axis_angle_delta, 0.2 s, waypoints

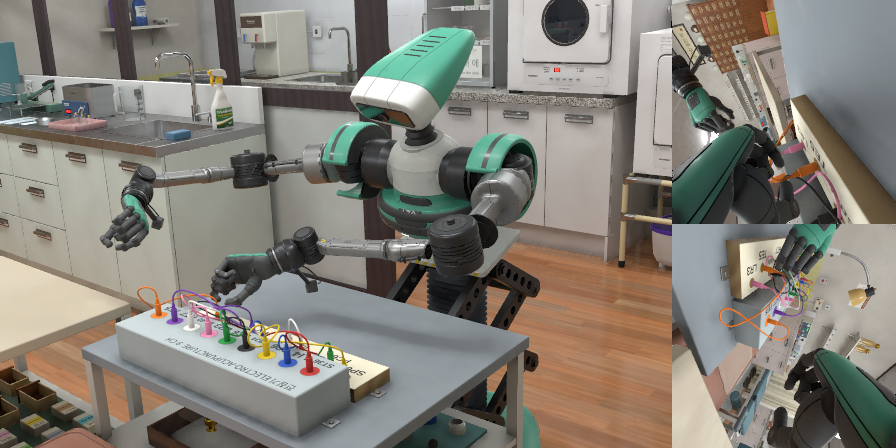R 703 -402 175, 90 0 -43, 0 100 -1, 12, tips 17 27 107, 18 66 107, 6 43 74, -10 40 66, -22 39 59. L 618 -158 74, 90 0 -43, 0 100 0, 9, tips 17 -30 106, 18 -64 108, 6 -44 74, -10 -40 66, -21 -39 60. Base. Camera 1573 1043 676, -71 -64 -28, -66 75 -5

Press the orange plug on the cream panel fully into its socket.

right position: 0.0 0.0 0.0; gripper: 1.2; thumb: 0.0 0.0 0.0; index: 0.0 0.1 0.0; middle: 0.0 0.0 0.0; ring: 0.0 0.0 0.0; little: 0.1 0.0 -0.1
left position: 0.0 0.0 -0.1; rotation: 0.18 0.86 0.47 0.1; thumb: 0.0 0.0 0.0; index: 0.0 0.1 0.0; middle: 0.0 0.0 0.0; ring: 0.0 0.0 -0.1; little: 0.0 0.0 0.0
